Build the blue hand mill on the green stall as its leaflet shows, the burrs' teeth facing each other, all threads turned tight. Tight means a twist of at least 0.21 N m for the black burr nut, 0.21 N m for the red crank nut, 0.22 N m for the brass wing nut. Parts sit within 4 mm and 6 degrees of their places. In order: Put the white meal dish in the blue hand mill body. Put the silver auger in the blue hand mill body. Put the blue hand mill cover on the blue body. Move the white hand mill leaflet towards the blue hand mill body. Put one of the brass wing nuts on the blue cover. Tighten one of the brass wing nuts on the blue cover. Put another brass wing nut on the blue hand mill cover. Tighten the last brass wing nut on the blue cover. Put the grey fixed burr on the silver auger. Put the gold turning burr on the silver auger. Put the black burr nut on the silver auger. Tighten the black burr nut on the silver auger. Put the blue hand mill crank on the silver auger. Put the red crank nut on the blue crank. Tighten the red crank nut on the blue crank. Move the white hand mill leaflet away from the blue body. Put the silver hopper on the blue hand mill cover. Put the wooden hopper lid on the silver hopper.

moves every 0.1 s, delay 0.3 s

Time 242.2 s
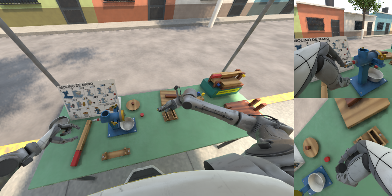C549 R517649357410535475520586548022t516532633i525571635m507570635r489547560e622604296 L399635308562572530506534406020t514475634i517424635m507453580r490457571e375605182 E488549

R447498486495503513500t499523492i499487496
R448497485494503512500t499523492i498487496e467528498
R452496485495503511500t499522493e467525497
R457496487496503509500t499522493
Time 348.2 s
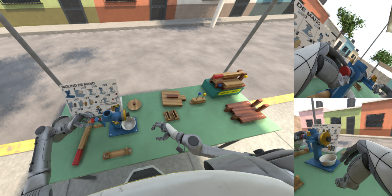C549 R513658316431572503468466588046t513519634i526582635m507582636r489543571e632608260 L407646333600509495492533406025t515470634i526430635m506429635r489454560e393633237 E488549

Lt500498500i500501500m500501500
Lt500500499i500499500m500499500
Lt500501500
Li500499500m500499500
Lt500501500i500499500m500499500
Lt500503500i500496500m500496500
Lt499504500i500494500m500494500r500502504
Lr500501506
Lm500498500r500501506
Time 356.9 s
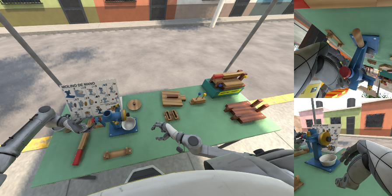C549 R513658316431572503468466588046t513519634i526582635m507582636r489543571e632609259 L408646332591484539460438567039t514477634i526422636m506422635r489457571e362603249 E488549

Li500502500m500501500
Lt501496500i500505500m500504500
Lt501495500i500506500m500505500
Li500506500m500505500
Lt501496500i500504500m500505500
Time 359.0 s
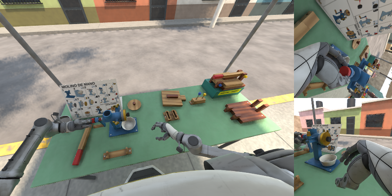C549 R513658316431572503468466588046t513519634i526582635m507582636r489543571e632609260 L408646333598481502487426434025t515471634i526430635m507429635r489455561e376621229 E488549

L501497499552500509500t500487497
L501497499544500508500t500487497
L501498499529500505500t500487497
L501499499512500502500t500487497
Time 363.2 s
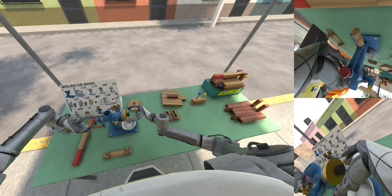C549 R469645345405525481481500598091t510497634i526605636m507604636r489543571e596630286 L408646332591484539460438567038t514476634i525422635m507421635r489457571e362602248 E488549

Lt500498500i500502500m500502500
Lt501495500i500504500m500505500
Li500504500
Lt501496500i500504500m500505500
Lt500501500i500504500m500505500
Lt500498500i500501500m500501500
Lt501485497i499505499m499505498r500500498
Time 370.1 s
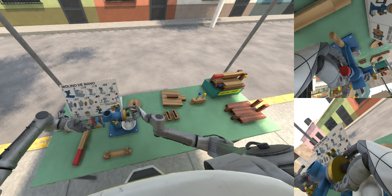C549 R462645344405524481480500598071t512508634i526595636m507595635r489543566e591632287 L409646333594475524472405512025t515470634i525429635m506429634r489457569e364608237 E488549

Rt502536494r500501497 L501499501526500505500t502477493r500500497
R501499500499500500500t502536494m500483497 L501499502536500507500t501477493r500499497
R501499500497500500500t502536494r500501498 L501498502542500508500t501477493m500510497r500499497
R501499500496500500500t502536494 L501498502544500508500t502475492i499512496m500511496r500499497
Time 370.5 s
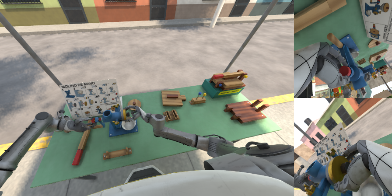C549 R462645344405524481481500598071t511507634i526595636m507594635r489544563e591632286 L409646333595475519475403494025t515470634i525429635m507429634r489456565e365610235 E488549

R501499500496500499500t502536494r500502499 L501498501544499508500t502474491i498513496r500499498
R501499500496500499500t502537494 L501497501544499508500t502473491m500512495
R501499500496500499500t502536495 L501497501544500508500t502470489i498514496m500513495r500498499
R501499500496500499500t502536495m499484498 L501497500544500508500t502468488i498515495m499515494
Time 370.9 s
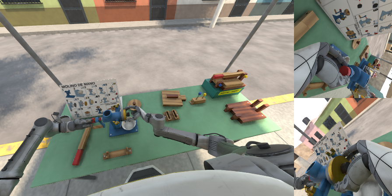C549 R462646344405524480481505598071t511507634i526595636m507594635r489546561e592631290 L409646333598480504486423438024t515470634i526430635m507429635r489455561e373619229 E488549

R501499500496499499500t502536495i498483499 L502497500544500508500t502468487
R501499500496500500500t502536495e502495507 L502497500544500507500t502468487m500514494
R501499499496500499500t502535495e501496505 L502496500543501507500t502469488i498517495
R502499499495500499500t502536495 L502495499539501507500t502468488i498518494m501509496
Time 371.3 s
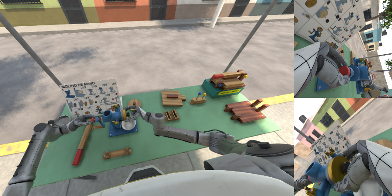C549 R462646344405524479480510598071t511507634i526594636m507594635r489547560e593628293 L408646333600494495493474404023t515469634i525429635m505431634r489453560e384628229 E488549

R501499499496500499500t502536494 L502494499532501506500t501469488i499519494
R501498499497500499500t502536495m500485498 L502495498519501503500t501469488m500507497
Rt502535495 Lt501468488
R501498499t502535495i497484499 Lt501468488
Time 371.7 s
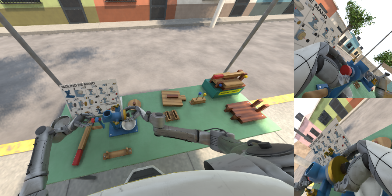C549 R462646343405524478481515597071t511507634i527594635m507594635r489547560e594627294 L409646333600508496493530405022t515469634i524428635m506434634r489453560e393633235 E488549

Rt502535495m500486498 Lt501469488
Rt502535495 Lt500476492i499515496m500505498
Rt502534495 Lt500492498i500505499m500502499
Rt502534495 Lt500501500i500499500m500499500
Rt502535495
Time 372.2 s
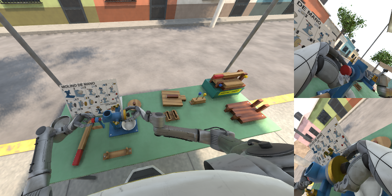C549 R463646343406524477481515597071t511507634i527594635m507594635r489547560e595627295 L409646333600508496493531405022t515469634i524427635m506434634r489453560e394633235 E488549

Rt502534495 Li500499500m501499500
Rt502534495 Lt500499500i500499500m501499500
Rt502534495 Lt500501500i500497500m501497500
Rt502534495 Lt499506500i500494500m501491501r500501503
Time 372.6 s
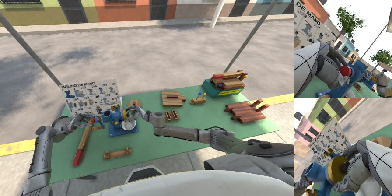C549 R462646343406524477481516597071t511507634i527594635m507594635r489547560e595626295 L409646333600508495493532406027t515472634i525426635m505432634r489453560e393633236 E488549

Rt502534495 L502498499t499506499m501490501r500503506
Rt502534495 Li501498500m501492501r500503507
Rt502533495 L501500499498500500500t500501500i501501500m500498501r500502507
Rt502533495 L501500499486500497500t500499500i501502500
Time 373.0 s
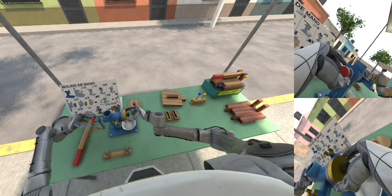C549 R462646344406524477481516597071t511507634i526595635m506594635r489547560e594626296 L409645333600508495493533406038t514477634i525420636m506424635r489455563e393633236 E488549

Rt502533496 L501501499471500494500r500500503
Rt502533496 L501501499460500492500t500499500
Rt502533496 L500501499455500492500r500500501
Rt502533496 L500501499453500491500
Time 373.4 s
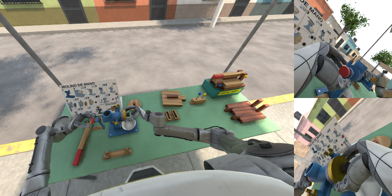C549 R462646343406524477481517597071t511507634i526595635m506594635r489547560e594626296 L409646333600502493493513401040t514477634i526421636m507421636r489457570e391632233 E488549

Rt502533495 L501501498453499491500
Rt502534495 L501501498459499493500e472477497
Rt502534495 L501500498467500495500
Rt502534495 L501499499481500497500
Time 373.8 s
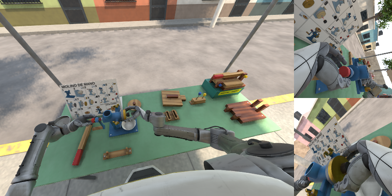C549 R462646344406524477481517597071t511507634i526595635m506594635r489547560e594626296 L409646333599484499489443419039t514477634i526422636m506422636r489457571e380625228 E488549

Rt502534495
Rt502534495 L501499499499500500500
Rt501534495
Rt501534495 Lt500499500i500502500m500502500
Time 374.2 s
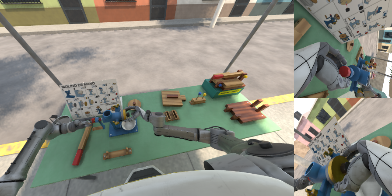C549 R462646344406524477481517597071t511507634i526595635m506594635r489547560e594626296 L409646333598480503487426434039t514477634i526422636m506422636r489457571e374620228 E488549

Rt501534495 Lt501496500i500505500m500506500
Rt501534495 Li500505500
Rt501534495 Lt501496501i500506500m500506500
Rt501534495 Lt501497501i500506500m500506500
Rt501534495 Lt501496500i500506500m500506500
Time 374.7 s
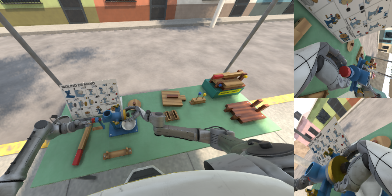C549 R462646344406524477481517597071t511507634i526595635m506594635r489547560e594626296 L409646333598480503487426435033t514475634i526425636m506425636r489457571e374620228 E488549

Rt501534495 Lt501494498i499503499m500503498
Rt501534495 Lt502480494i498509497m500508496r500500498
Rt501534495 Lt503469489i498514495m500513493r500500497
Rt501534495 Lt503467487i498517494m499516493r500500497
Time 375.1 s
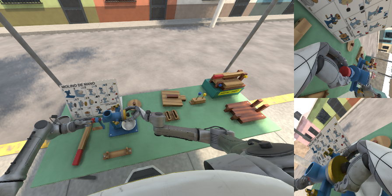C549 R462646344406524477481517597071t511507634i526595635m506594635r489547560e594626296 L409646333598480503487426435026t515472634i526429636m506430636r489457571e374620228 E488549

Rt501534495 Lt503467487i498518494r500500497
Rt501534495 Lt503467488r500500497
Rt501534495 L500498499502500500500t503467488r500500497
Rt501534495 L500498500512500502500t503467487i496517494r500499497
Rt501534495 L501497501523501504500t503467487r500499497
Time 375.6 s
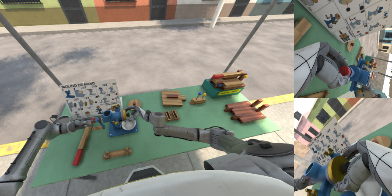C549 R462646344406524477481517597071t511507634i526595635m506594635r489547560e594626296 L409646333598480503487426435023t515470634i527430635m506432634r489457566e374620228 E488549

R502498500499500500500t501534495 L501496500531501506500t503468488i497518494r500499497
R502498500498500500500t501534495 L501496500535500507500t503468488m501513495
R501498500497500500500t501534495 L501496500537500506500t503468487i498521493m501511495r500499498
R501498500497499500500t501534495 L501496500538501506500t502468488
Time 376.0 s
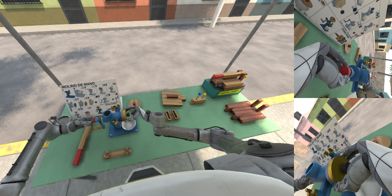C549 R462646344406524477481516597071t511507634i526594635m507594635r489547560e594626296 L409646333599484499490441420023t515470634i525429636m505433634r489456563e379624228 E488549

R502498500497499500500t501534495 L501494501539501506500t502469488m501509496r500499499
R502498500497500500500t501534495 L500492500538501507500t502470488i496523492m501506497r500499499
R502498500497500499500t501534495 L500491499534501506500t503470488i497520494m500507496
R502498499497500499500t501534495 L501491499527501504500t503470488
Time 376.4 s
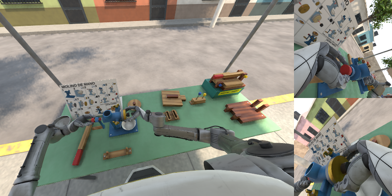C549 R462646343406523476481519596071t511507634i526594635m507594635r489547560e595625297 L409647333600497494494488401019t516468634i527428636m506438633r489455561e388631230 E488549

Rt501534495 L501491499517501502500t503471488
R502498499t501534495i497485499m500487498 Lt503471488
Rt501533496 Lt503472488
Rt501533496 Lt503472488
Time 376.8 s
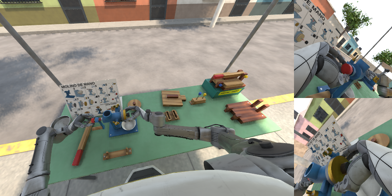C549 R463646343406523476481522596071t511506634i527594635m507594635r489547560e596624297 L409648333600508496494529404015t516466633i525427636m505443631r489454560e394634234 E488549

Rt500525498i498489500m500490499 Lt502478493i499516496m500502499
Rt500509500i499496500m500497500 Lt500493498i500505499m500501500
Rt500499500i500501500m500501500 Lt500501500i500499500m500499500
L501491497
Ri500501500m500501500
Rt500501500i500501500m500501500 Lt500500499i500500499m501499500
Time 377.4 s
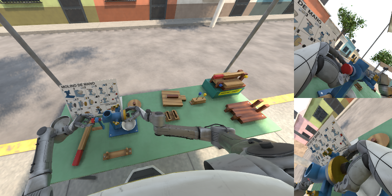C549 R463646343406523476481522596074t511505634i526595635m507594636r489547560e596624298 L409647333600508496494532405017t516468634i525425636m505443632r489454560e394634235 E488549

Rt500499500i500503500m500503500 Lt500502500i500498500m501497500
Rt499495500i500506500m500506500r500499503 Lt499506500i500495500m501488501r500501503
Rt499492500i500509500m500509500r500499506 Lt498511500i500491499m501478502r500501506
Ri499507500r500499506 Lt498510501m502474503r500501507
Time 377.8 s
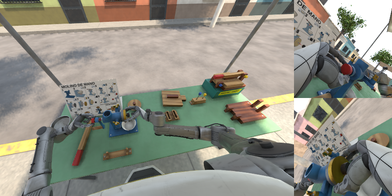C549 R463646343406523476481523595077t511503634i526596635m507596636r489547560e596624298 L409647332600509496493532405021t515469633i525423636m505441632r489454560e394633235 E488549

Rt500497500r500499506 Li500497500m502473504r500501506
Rm500502500r500498505 Li500501501m502491502r500501505
R502500501t500501500 L499500500i500503500m501503501r500501504
R510499503r500499502 L490500498m500507501
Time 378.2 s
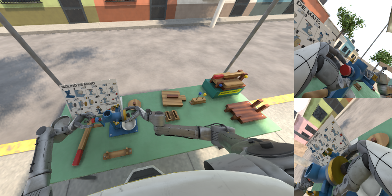C549 R462646343406523476481523596093t510495634i526605635m507605636r489545566e596624299 L409646333600508495493533406047t514479634i525415635m506418634r489455566e393633236 E488549

R522498503 L481499495i501502500m500505500
R533495498 L476498490
R540492496501499500500 L476496484500500502500
R541482501507499496500 L483495470501497506500
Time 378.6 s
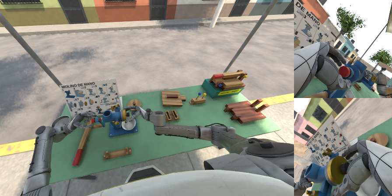C549 R465646344406523476481523595093t510496634i526606635m507606636r490543571e599622298 L406646332600508495493532406047t513481634i525418635m507417636r489456571e391632237 E488549

R537472509514498492500 L494496458501494511500
R532464517519497488500 L513501455500491517500
R529461523523496485500 L529505460500490520500
R527460527524496484500 L541509469501489521500
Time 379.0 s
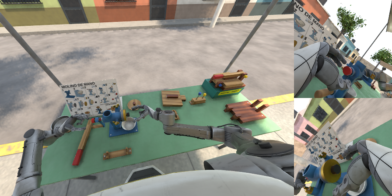C549 R483639346408531478481515597093t510496634i525606635m507606636r490543571e613612297 L397645321599517500494532406046t513481634i526418636m507418635r489456571e388631225 E488549

R526461527524497484500e518440528 L546510476501489521500
R525463525523497485500e516441522 L549511481501489520500
R523465522521497486500e514448514 L549511484502490519500
R518472517516497489500e509462508 L548511486502491518500
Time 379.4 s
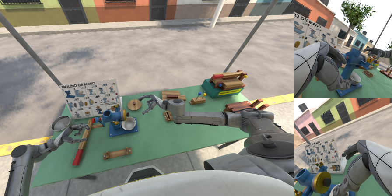C549 R495624357419557489477486596093t510496634i525606635m507606636r490543571e623588310 L412650308588546514499531405046t513481634i526418636m507418635r489456571e399632197 E488549

R512481511511498493500e506475504 L544510489501492516500
R506491506506499496500 L534508492501493512500
L523505495501495509500
L511503497
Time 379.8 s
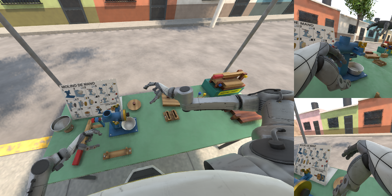C549 R502614365429570501470468590093t510496634i525606635m507606636r490543571e627571314 L428655304572565525503533406046t513481634i526418636m507418635r489456571e418633183 E488549

L503501499
R499499498
hold
hold
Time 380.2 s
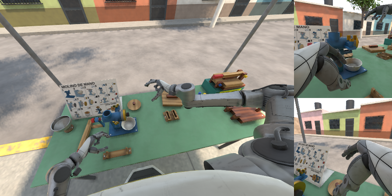C549 R503613367430572503469466589093t510496634i525606635m507606636r490543571e627570314 L436657302563572530505534406046t513481634i526418636m507418635r489456571e427633180 E488549

hold
R499499499 L499500499
R498499498 L498500498
hold
hold
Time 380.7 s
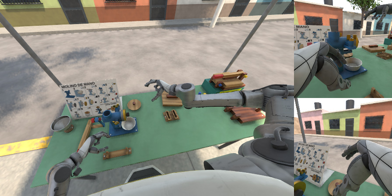C549 R503613366430572503469466589093t510496634i525606635m507606636r490543571e627570314 L436658302563572529505534406046t513481634i526418636m507418635r489456571e427633180 E488549

hold
R500499499 B500501500
B501507500
B503519500
B505532500
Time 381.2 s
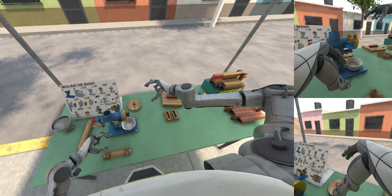C549 R503613366430572503469466589093t510496634i525606635m507606636r490543571e627570314 L436658302563572529505534406046t513481634i526418636m507418635r489456571e426633180 E488549

B507544500
B509554499
B510560499
B511563499
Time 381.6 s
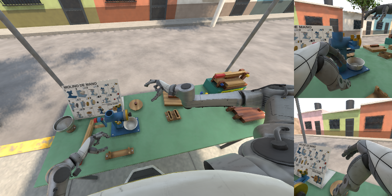C549 R502613366430571503469466589093t510496634i525606635m507606636r490543571e622570315 L435657302563572530505534406046t513481634i526418636m507418635r489456571e421633179 E488549

B510562500
B510559500
B509552500
B507542499
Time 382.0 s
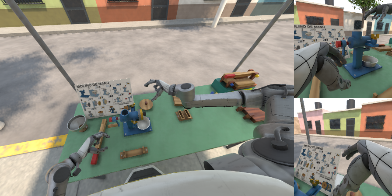C549 R503613366430572503469466589093t510496634i525606635m507606636r490543571e624570314 L436658302563572530505534406046t513481634i526418636m507418635r489456571e424633180 E488549

L502499500 B505530500
B503517500
hold
hold
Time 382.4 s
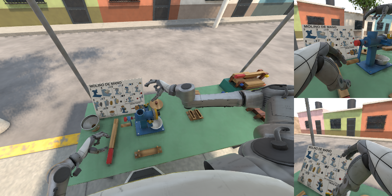C549 R504613366431572503469466589093t510496634i525606635m507606636r490543571e628570314 L437658302564571529505534406046t513481634i526418636m507418635r489456571e427633180 E488549

hold
hold
hold
R486495498500500498500t500502500i500498500m500499500
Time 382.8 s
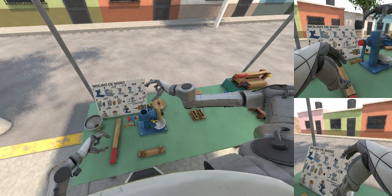C549 R503613366430572503469466589093t510496634i525606635m507606636r490543571e627570314 L436657302563572529505534406046t513481634i526418636m507418635r489456571e426633180 E488549

R474489498499501496500t501505500i500494500m500495500
R460484501498501493500t501508500i500491500m500492500
R452482505498501491500t502510500i500490500m500490500e454467548
R447481511498501489500t502511500i500490500m500489500e445461549
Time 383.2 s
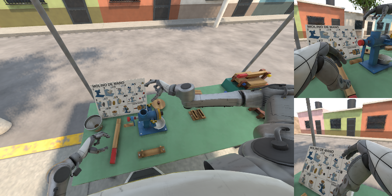C549 R498611366432573503468467589089t510498634i525603635m507604636r490543571e623567320 L436657302563572530505534406046t513481634i526418636m507418635r489456571e426633180 E488549

R448482518498501487500t502511500i500490500m500489500e438457545
R452486527497502486500t502511500i500489500m500489500e436455538
R456490535496502486500t502511500i500489500m500489500e435453530
R461496542489503486500t502510500i500494500m500489499 Le500501501
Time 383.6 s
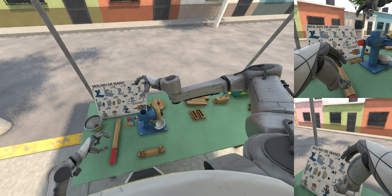C549 R478605371443582500465476590063t512511634i525590635m507591636r490543571e601552339 L436658302563572529505534406046t513481634i526418636m507418635r489456571e427633180 E488549

R465502546483505487500t500503501i500495500m500494500
R469506545480507489500t500502500i500496500m500496500
R472507544481507490500t500498500i500499500m500499500e425476504
R474509539483507491500t500506499i500497500m500496499r500500499e431502502
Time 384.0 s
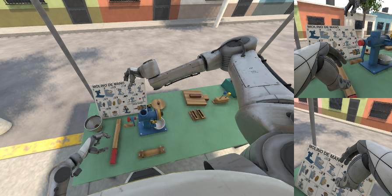C549 R463604385458591491465493593041t514522634i525580635m507579635r490543571e573532349 L436658302563572530505534406046t513481634i526418636m507418635r489456571e427633180 E488549

R475513532484506492500t500501500i500499500m500499500r500500501e435525501
R476516529486505492500t500502500m500499500r500500501e433537496
R479516522488504494500m500502500r500500501
R484513515491503496500
